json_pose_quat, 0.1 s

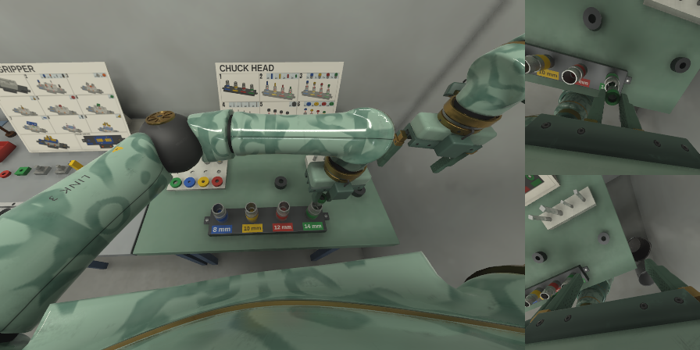R 322 -378 216, 0 -1 -100, -28 -96 1, 110. L 296 -181 146, 1 0 -100, -5 -100 0, 25. Base. Camera 122 -9 542, 54 -7 -84, -12 -99 0
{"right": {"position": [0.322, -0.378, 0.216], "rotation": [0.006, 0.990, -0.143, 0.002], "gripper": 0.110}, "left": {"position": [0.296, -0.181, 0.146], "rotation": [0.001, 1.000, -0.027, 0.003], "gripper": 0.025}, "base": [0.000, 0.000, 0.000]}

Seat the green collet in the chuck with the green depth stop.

{"right": {"position": [0.322, -0.377, 0.216]}, "left": {"position": [0.295, -0.180, 0.128], "gripper": 0.017}}
